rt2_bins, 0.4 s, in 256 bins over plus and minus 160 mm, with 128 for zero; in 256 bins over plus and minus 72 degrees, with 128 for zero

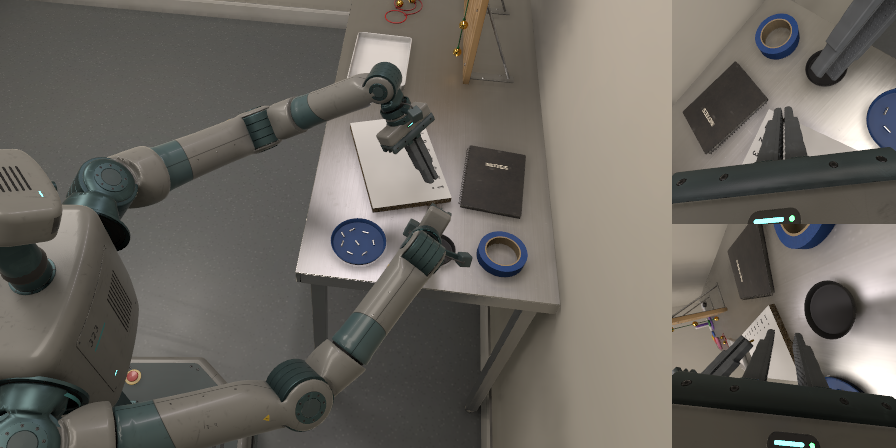R 736 335 80, 21 76 -61, -44 -49 -75, 30. L 742 443 108, 48 -29 -83, -71 -68 -17, 4. Camera 514 -460 1155, 1 59 -81, 100 0 1

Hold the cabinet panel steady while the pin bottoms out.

0 99 171 121 89 70 189 195 127 207 116 123 134 180 255
